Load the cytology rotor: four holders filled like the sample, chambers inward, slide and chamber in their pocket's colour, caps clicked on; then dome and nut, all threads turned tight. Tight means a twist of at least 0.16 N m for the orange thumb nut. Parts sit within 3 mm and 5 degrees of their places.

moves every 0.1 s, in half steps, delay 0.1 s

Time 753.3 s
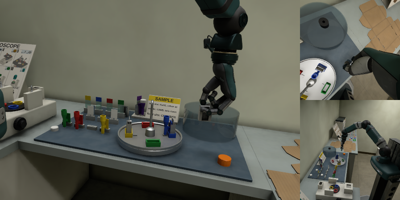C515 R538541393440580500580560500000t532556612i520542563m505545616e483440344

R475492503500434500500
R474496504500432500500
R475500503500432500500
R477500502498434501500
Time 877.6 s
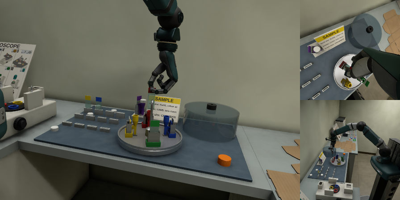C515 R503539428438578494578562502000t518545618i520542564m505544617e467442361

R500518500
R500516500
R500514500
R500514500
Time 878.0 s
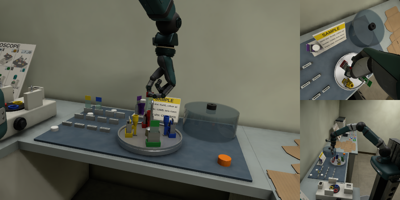C515 R502543428438578494578563501000t518545618i520542564m505544617e467443362

R500512500
R500510500
hold
hold
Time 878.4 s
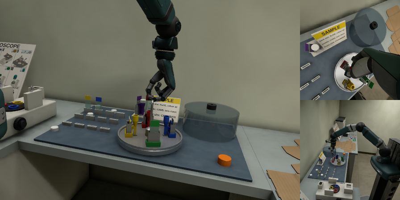C515 R502546428438578494578563501000t518545618i520542564m505544617e468444363

hold
R500510500
R498520501
R498528501
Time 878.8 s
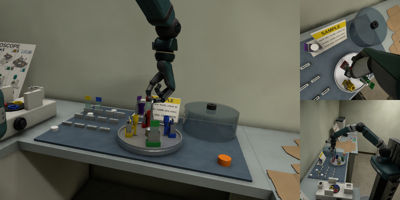C515 R502547428438578494578563501000t518545618i520542564m505544617e468445363

R498528501
R500524500
R500518500
R500510500
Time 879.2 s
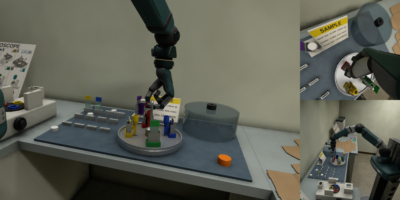C515 R502553428438578494578563501000t518545618i520542564m505544617e469448365

hold
hold
hold
Rt516515493m500501499
Rt517515493m500502498
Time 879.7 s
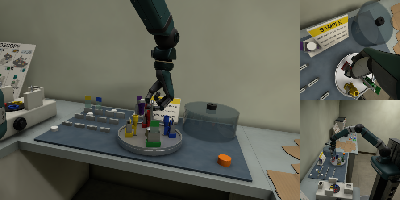C515 R502554428438578494578563501000t518545618i520542564m505544617e469448365

Rt516514493m500502498
Rt511506495m500501500
Rt505502498m500499501
Rt502501499
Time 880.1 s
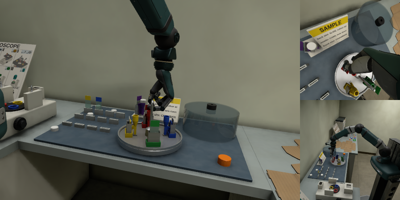C515 R502554428438578494578563501000t536559611i520542564m505546615e469448365

Rt499500500
hold
hold
R500488497
R500478497
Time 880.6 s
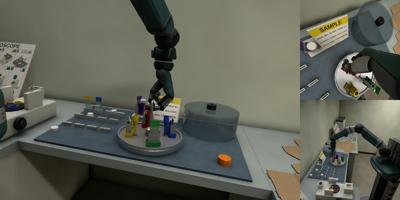C515 R502553428438578494578563501000t538560610i520542564m505544616e469448365

R500474497
R497476500
R494478505500502500500
R489482508
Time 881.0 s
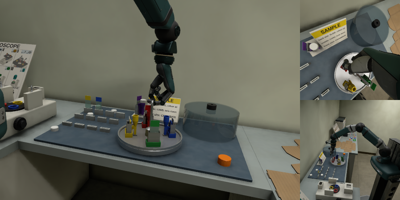C515 R501548428438578494578562501000t538560610i520542564m505544616e468446363

R481486511500502500500
R474490516500504500500
R461490528500506500500
R445490540502508499500
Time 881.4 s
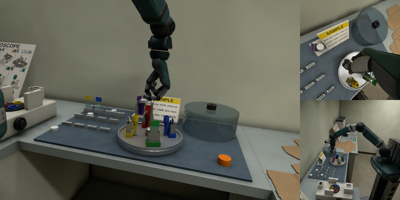C515 R497545431438578496578562499000t538560610i520542564m505544616e466444364

R430494550502512499500
R421496555502514499500
R416498558503516498500
R416500558503516498500
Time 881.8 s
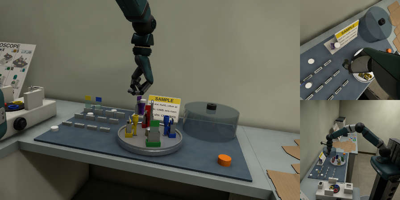C515 R482544442439579502579561492000t538560610i520542564m505544616e458444368

R416502558502516499500
R416504558502516499500
R419510556503514498500
R429516549503510498500
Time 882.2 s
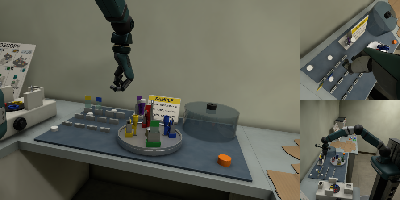C515 R464545455441580510578560484000t538560610i520542564m505544616e449446373

R452526532502506499500
R476532518
R492522506
R498508501
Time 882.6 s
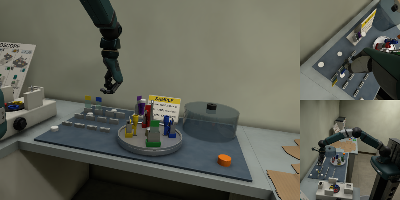C515 R455550461441580513578560482000t538560610i520542564m505544616e444452378

hold
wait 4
Rt499496504
Rt499494505
Rt499494505
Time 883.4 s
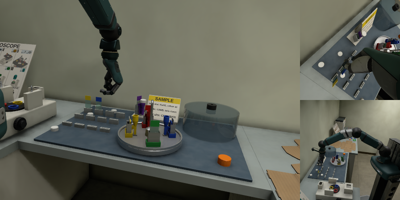C515 R455551461441580514578560482000t538560611i520542564m505544616e444452378

Rt499495503
Rt500497502
hold
hold
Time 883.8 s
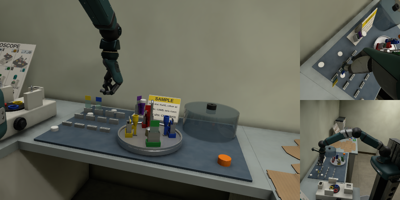C515 R455551461441580514578560482000t537552616i520542564m505544616e444452378

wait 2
R487510502
R475522503
R475532503
R482534503
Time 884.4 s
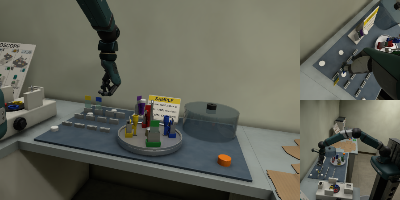C515 R452553462441580514578560482000t537552617i520542564m505544616e443453379

R491528504
R497520507
hold
hold
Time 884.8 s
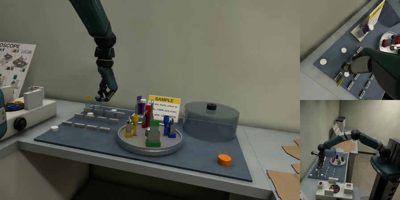C515 R450559463441580514578560482000t537552617i520542564m505544616e442457381

hold
R500500500
Rt491502500
Rt488502500
Rt488502500
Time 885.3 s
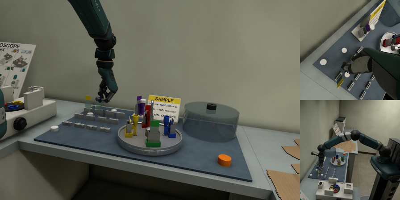C515 R450559463441580514578560482000t536552617i520542564m505544616e442457381

Rt490502500
Rt492502499
hold
Rt497501499
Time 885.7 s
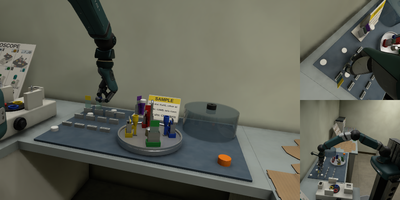C515 R450559463441580514578560482000t522554617i520542564m505544616e442457381

Rt496500499
Rt497496500m500501501
Rt497492501
Rt497490502
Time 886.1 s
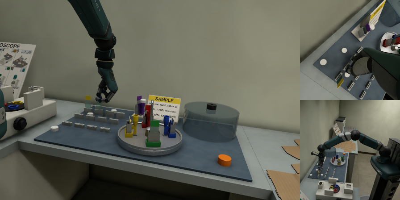C515 R450559463441580514578560482000t519554616i520542564m505544616e442457381

Rt497492501
Rt498497500
R500496500
R500480500
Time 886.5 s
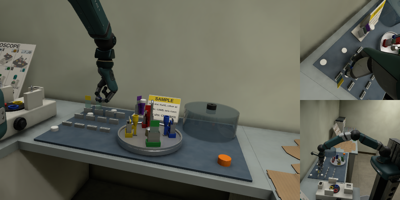C515 R450559463441580514578560482000t518547617i520542564m505544616e442457381

R500460500
R503434498
R510412493500502500500
R525408477500512500500
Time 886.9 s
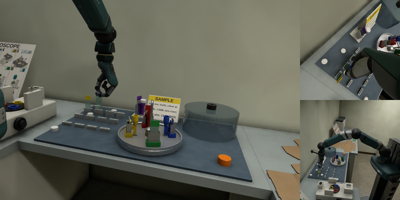C515 R450551463441580514578560482000t518547617i520542564m505545616e442453379

R544418461500522500500
R563448444498530501500
R580478433498534501500
R586496428500540500500
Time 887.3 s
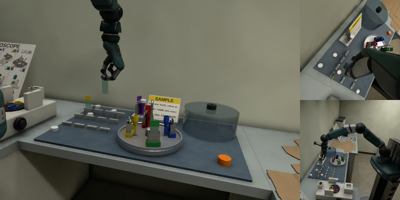C515 R459535456444580522574560471000t518547617i520542564m505545616e444440370

R587500425500544500500
R584500425498546501500
R584500425498546501500
R583500428500548500500
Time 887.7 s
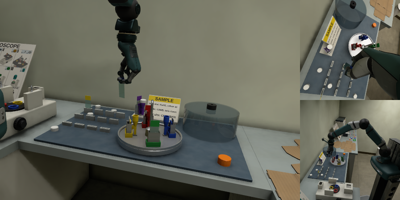C515 R478534440454580539562560449000t518547617i520542564m505545616e451432361

R583500428500548500500
R583500428498548501500
R583500428498546501500
R583500428500542500500
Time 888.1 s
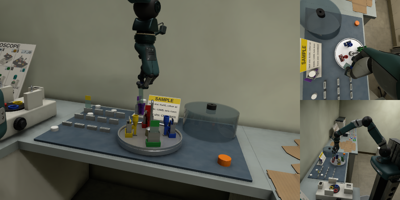C515 R496534425470580552540560431000t518547617i520542564m505545616e457427353

R583500428500538500500
R580504430500534500500
R575506436500530500500
R558514451500520500500
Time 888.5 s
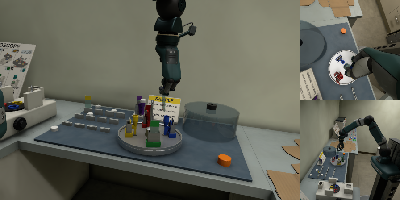C515 R515534410486580559519560422000t518547617i520542564m505545616e464426346

R538522468500510500500
R518516484500504500500
hold
hold
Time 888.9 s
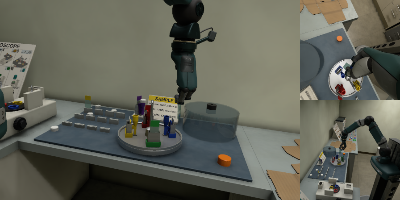C515 R524538402492580560511560421000t518547617i520542564m505545616e468427343

hold
hold
hold
hold
R497500510498502501500
